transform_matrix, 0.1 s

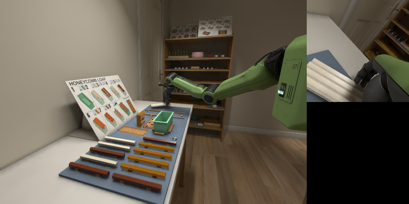R 599 -574 47, 2 0 -100, 38 -92 0, 52, tips 15 13 124, 23 80 125, 6 80 125, -10 43 56. Base. Camera 348 483 330, 31 -92 -25, -95 -32 -1
matrix: 0.923 0.384 0.016 0.599 0.384 -0.923 0.002 -0.574 0.015 0.004 -1.000 0.047; gripper: 0.052; thumb: 0.015 0.013 0.124; index: 0.023 0.080 0.125; middle: 0.006 0.080 0.125; ring: -0.010 0.043 0.056
base: 0.000 0.000 0.000

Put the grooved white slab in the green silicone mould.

matrix: 0.922 0.386 0.019 0.599 0.386 -0.922 0.004 -0.574 0.020 0.004 -1.000 0.072; gripper: 0.037; thumb: 0.016 0.031 0.122; index: 0.023 0.070 0.124; middle: 0.006 0.071 0.123
